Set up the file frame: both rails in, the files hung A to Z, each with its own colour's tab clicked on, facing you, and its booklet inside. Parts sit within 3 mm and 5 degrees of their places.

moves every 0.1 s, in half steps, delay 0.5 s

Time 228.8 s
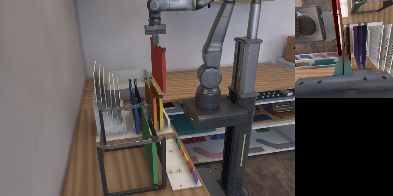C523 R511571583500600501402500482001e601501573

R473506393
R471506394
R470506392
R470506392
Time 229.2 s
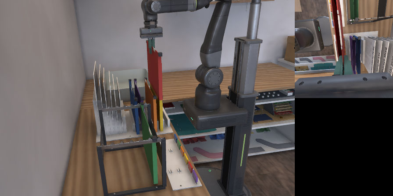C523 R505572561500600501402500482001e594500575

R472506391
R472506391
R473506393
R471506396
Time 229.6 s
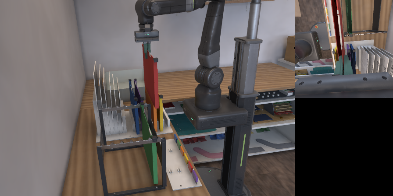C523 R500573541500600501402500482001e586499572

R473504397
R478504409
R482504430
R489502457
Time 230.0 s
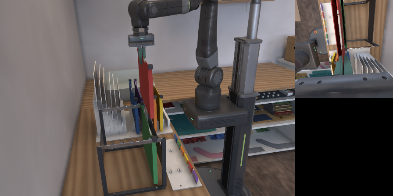C523 R495573518500600501402500482001e574500563

R497498484
R500498500
hold
hold
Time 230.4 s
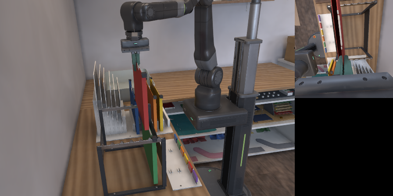C523 R489574496500600501402500482001e564503550

hold
hold
R503496505
hold
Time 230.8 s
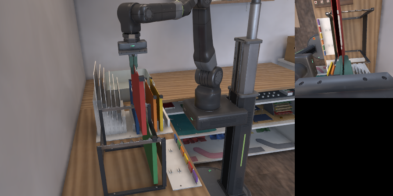C523 R488575491500600500402500482001e561505546

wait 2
R501520504
R503546504
R502574502
R502594502
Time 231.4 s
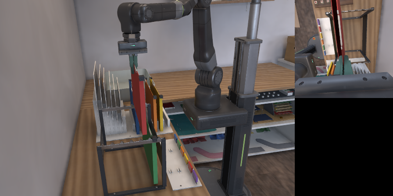C523 R488574491500600500402500482001e561505546

R500606502
R500608502
R502606502
R502606502
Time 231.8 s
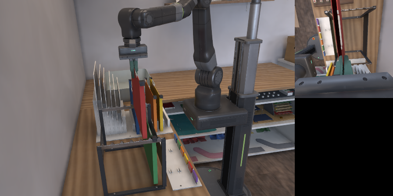C523 R488581491500600500402500482001e561505546

R502606502
R502604502
R503592504
R503574504
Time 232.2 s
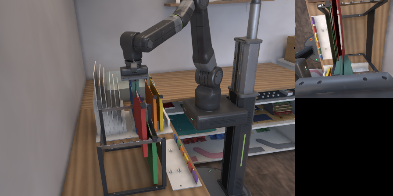C523 R488607491500600500402500482001e555508540

R501554504
R502536502
R502518502
R502506502500500500518
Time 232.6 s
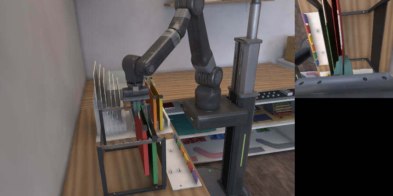C523 R488627491500600500402500482001e550512534

hold
hold
hold
hold
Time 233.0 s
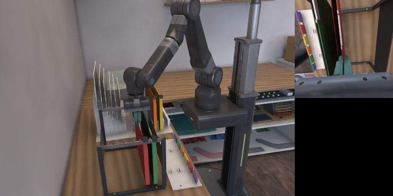C523 R488638491500600500402500482002e545516529

hold
hold
hold
R501476504
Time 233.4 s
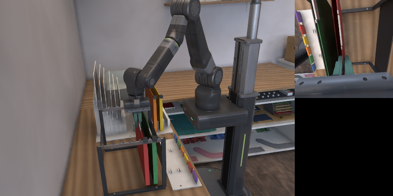C523 R488638491500600500402500482015e545516528

R501450504
R502422508
R500410518500500500504
R494434554
R491470589
R489494608
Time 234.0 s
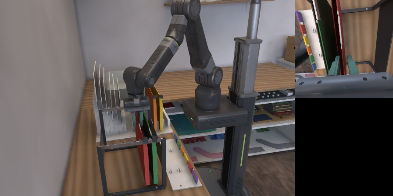C523 R488635491500600500402500482019e545516529

R487500611
R487504611
R488504613
R488504613
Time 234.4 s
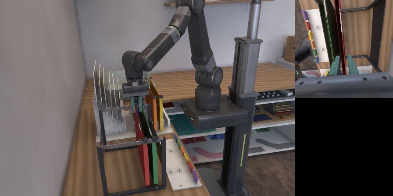C523 R487621498500600500402500482019e551510538

R487504611
R489504610
R489504610
R487504611
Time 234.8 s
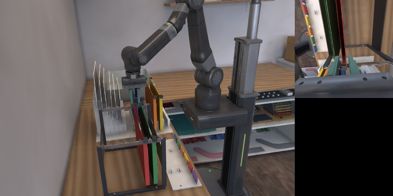C523 R483621525500600500402500482023e552506550

R487504611
R487504609
R488504602
R490504584
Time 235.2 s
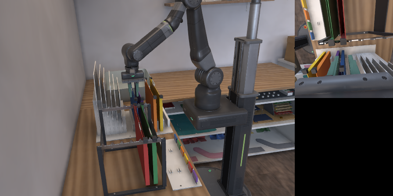C523 R481622545500600500402500482023e552505557

R494502560
R498500531
R500498510
hold
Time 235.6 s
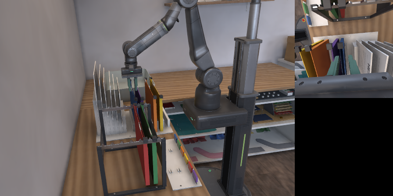C523 R478623568500600500402500482023e549505564

hold
R502500500
hold
R504500497
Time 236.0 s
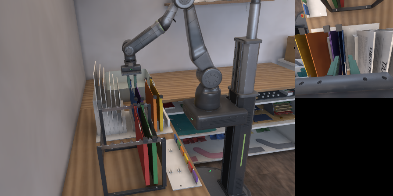C523 R476624579500600500402500482023e547506568

hold
R502500498
hold
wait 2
R500502520
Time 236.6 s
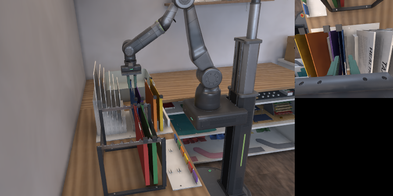C523 R477624579500600500402500482023e547506568

R494506544
R490512573
R485516591
R484524595
R488532584
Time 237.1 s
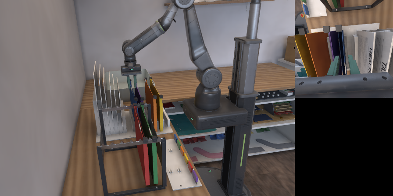C523 R476624579500600500402500482023e546506569

R494548554
R498562523
R501558504
R502542500
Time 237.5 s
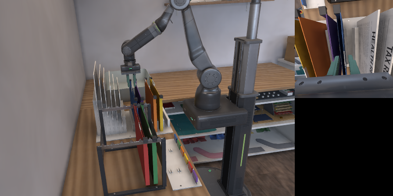C523 R474627595500600500402500482023e540509575

R502520500
R504506497
hold
hold
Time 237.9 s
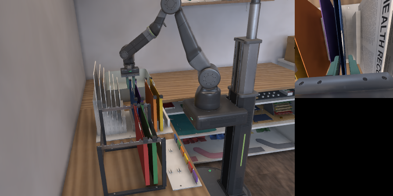C523 R472636605501600500402500482023e533513579

hold
hold
hold
R502496500
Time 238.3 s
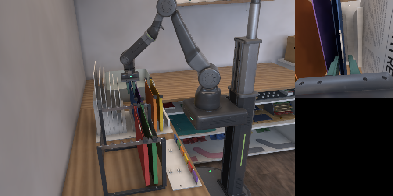C523 R472642605501600500402501482023e529515580

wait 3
R502500498500500500476
hold
R502498500
hold
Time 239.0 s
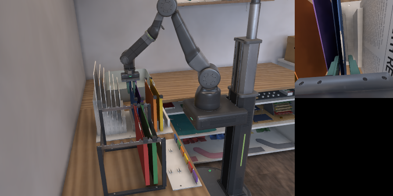C523 R472642605500600500402500482023e529515580

R502498500
hold
R502486500
R502466500
R502438500
R504412499
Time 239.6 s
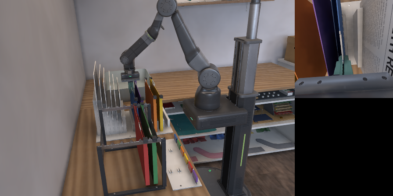C523 R472642605500600500402500482001e529515580

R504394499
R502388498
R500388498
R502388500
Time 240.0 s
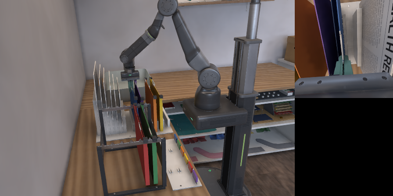C523 R472637605500600500402500482001e533512579

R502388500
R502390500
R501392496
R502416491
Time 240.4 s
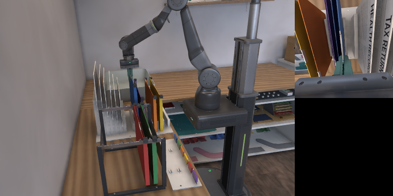C523 R472618605500600500402500482001e543507577

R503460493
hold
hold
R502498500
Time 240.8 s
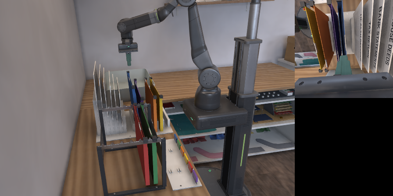C523 R472595605500600500402500482000e554504576

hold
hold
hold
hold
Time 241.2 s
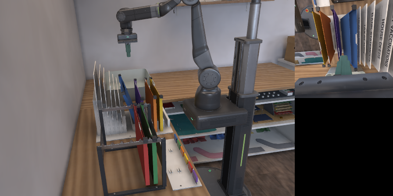C523 R472584604500600500402500482000e557503575

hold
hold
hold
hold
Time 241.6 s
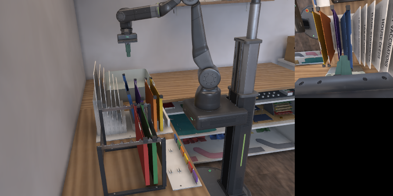C523 R472584604500600500402500482000e557503575

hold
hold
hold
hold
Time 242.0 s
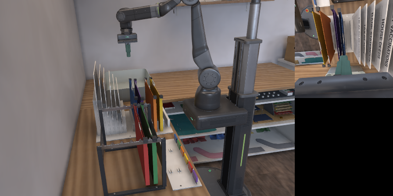C523 R472584604500600500402500482000e557503575

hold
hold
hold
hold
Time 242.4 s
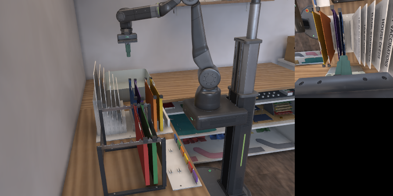C523 R472584604500600500402501482000e557503575

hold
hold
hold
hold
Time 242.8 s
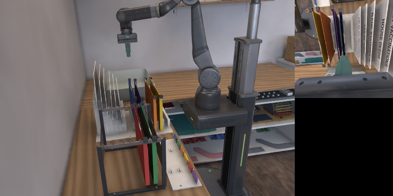C523 R472584604500600500402500482000e557503575

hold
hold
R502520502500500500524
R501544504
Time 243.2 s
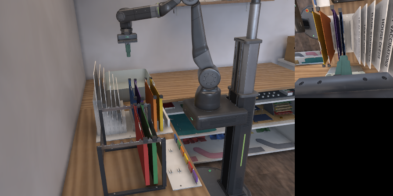C523 R472584604500600500402500482000e557503575

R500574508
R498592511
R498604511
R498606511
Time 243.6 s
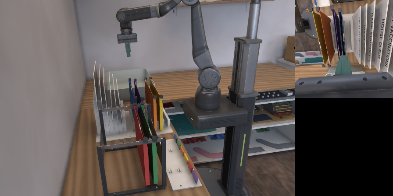C523 R472584604500600500402500482000e557503575

R500606512500500502500
R500602510
R500590508
R501578504
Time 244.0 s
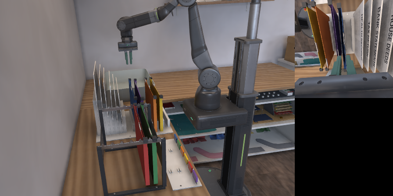C523 R472598605501600500402501482022e552504576

R502568502
R502562500
R502552500
R502540500
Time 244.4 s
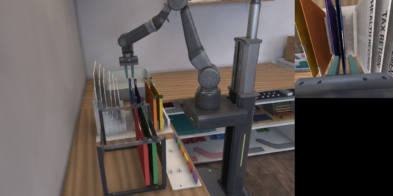C523 R471621608500600500402500482024e541508579

R504520499
hold
R504498497
hold
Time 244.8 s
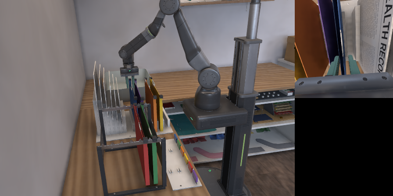C523 R471638609500600500402500482024e530514581

hold
hold
R502498500500500500476
hold
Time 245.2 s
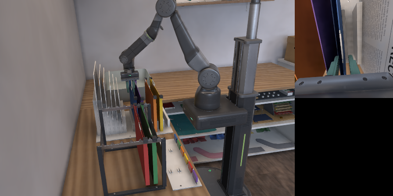C523 R471642609500600500402500482024e528515582

hold
hold
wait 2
R502488500
R502466500
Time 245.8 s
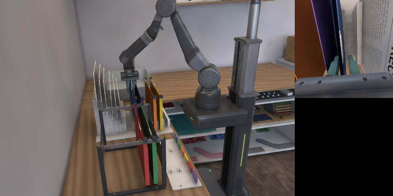C523 R471642609500600500402500482021e528515582

R502436500
R502406500
R502390500
R502386500
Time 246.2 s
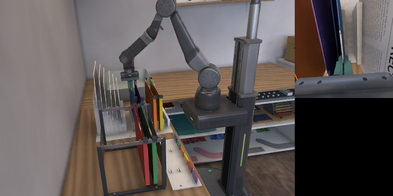C523 R471641609500600500402500482001e528515581

R502386498
R502386498
R502386500
R502386500
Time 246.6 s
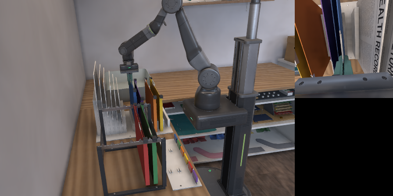C523 R471627609500600500402500482001e536511580

R503388493
R503390483
R504404460
R504428430
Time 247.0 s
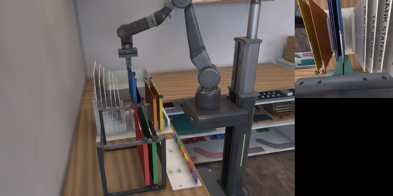C523 R471603609500600500402500482001e548506578

R508456405
R509482390
R508498386
R506504387
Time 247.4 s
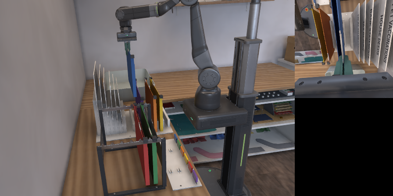C523 R471579606500600500402500483001e556503576

R506502389
R508504388
R508504386
R508502386
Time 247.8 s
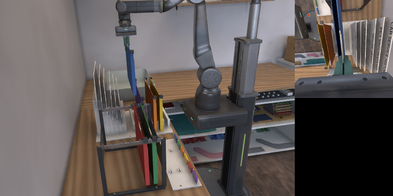C523 R473572583500600501402500482001e563501570

R506502389
R506504389
R508504388
R508502388
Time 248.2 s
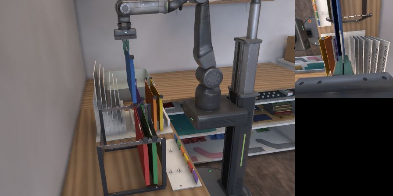C523 R474572562500600501402500482001e565501567

R506502389
R506502389
R506502389
R507502391
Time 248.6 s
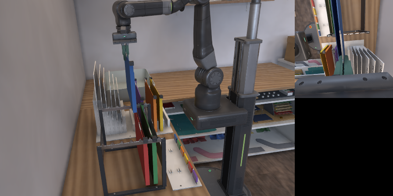C523 R475573538500600501402500482001e564501562

R508502405
R507502425
R505500454
R503498483
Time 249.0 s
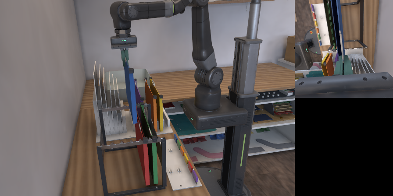C523 R477574514500600501402500482001e560503555

hold
hold
hold
hold
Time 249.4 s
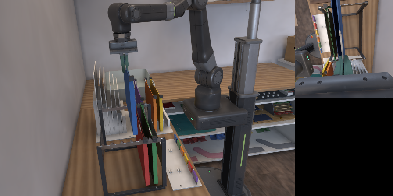C523 R478575495500600501402500482001e556506545

R501498506
hold
hold
hold
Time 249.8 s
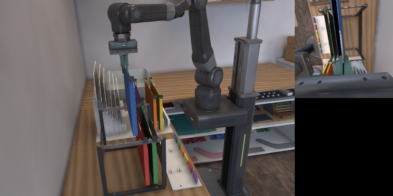C523 R478574494500600500402500482001e555507544

R501520504
R501546504
R502574502
R502592502
R502604502
R502606502
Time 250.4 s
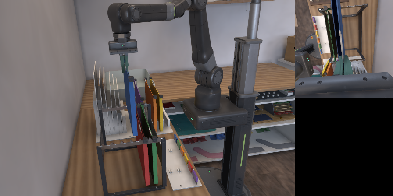C523 R478574494500600500402500482001e555507544

R502608502
R502606502
R502606502
R502604502
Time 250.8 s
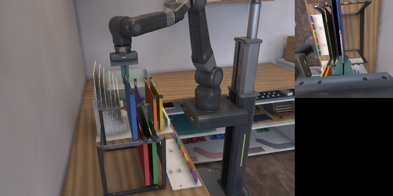C523 R478592494500600500402500482001e552508542

R502592502
R502574502
R503552504
R503536504
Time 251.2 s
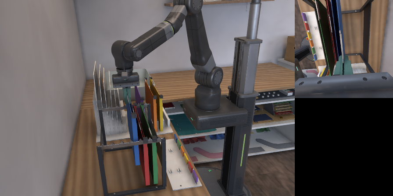C523 R478613494500600500402500482001e548511537

R503518504
R500506502500500500518
hold
hold
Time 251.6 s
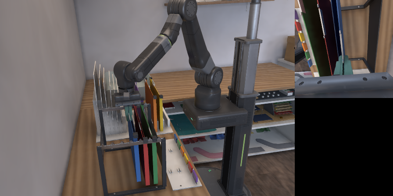C523 R478633494500600500402500482001e541517531

hold
hold
hold
hold
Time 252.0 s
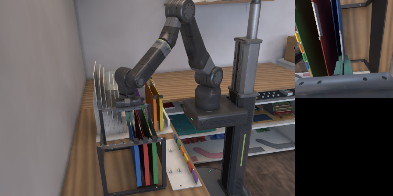C523 R478638494500600500402500482002e539519529

hold
R502496502
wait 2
R502498502
hold
R502496502
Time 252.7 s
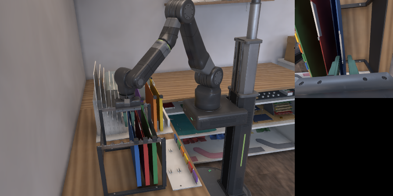C523 R478638494500600500402500482019e539519529

R502478502
R502454502
R503426505
R507412515
R520432547
R534466579
